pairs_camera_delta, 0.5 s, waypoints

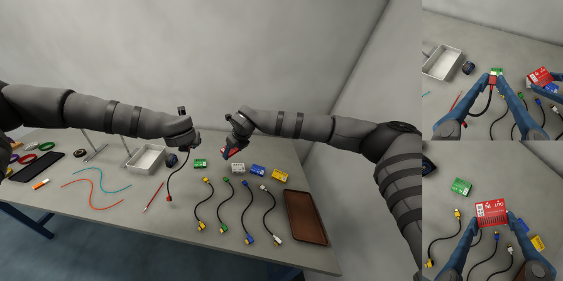R 101 54 719, -7 49 87, 81 -48 33, 68. L -91 16 645, -2 17 98, 100 6 1, 18. Camera 641, 0 -80 -61

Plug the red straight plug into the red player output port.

R: position x=+38 y=-18 z=-89 rotation rx=+0.9 ry=-25.7 rz=-28.1 grip=-10 | L: position x=+77 y=+12 z=-56 rotation rx=+6.0 ry=+25.2 rz=+25.2 grip=-18
